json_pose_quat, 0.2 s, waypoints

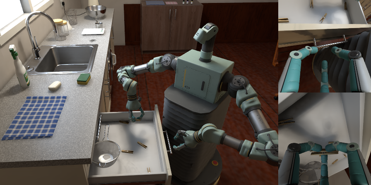R 347 -244 107, 12 28 -95, 24 92 30, 14, tips 0 -16 130, 12 4 130, -14 7 131. L 320 60 98, 7 -66 -75, -40 -70 58, 44, tips 0 30 147, 26 -15 147, -26 -15 146. Camera 1093 447 1039, -61 -54 -57, -66 75 0
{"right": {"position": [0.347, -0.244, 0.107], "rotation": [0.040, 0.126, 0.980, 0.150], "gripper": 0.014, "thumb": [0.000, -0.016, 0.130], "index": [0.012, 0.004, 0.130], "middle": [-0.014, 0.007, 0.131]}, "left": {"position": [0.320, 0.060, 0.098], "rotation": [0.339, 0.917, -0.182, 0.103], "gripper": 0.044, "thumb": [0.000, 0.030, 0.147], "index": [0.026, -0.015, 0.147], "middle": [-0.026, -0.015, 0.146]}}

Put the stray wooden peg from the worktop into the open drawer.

{"right": {"position": [0.342, -0.240, 0.104], "rotation": [0.015, 0.114, 0.987, 0.116], "gripper": 0.000, "thumb": [0.000, -0.013, 0.128], "index": [0.005, 0.006, 0.127], "middle": [-0.004, 0.001, 0.125]}, "left": {"thumb": [0.000, 0.029, 0.146], "middle": [-0.027, -0.016, 0.146]}}
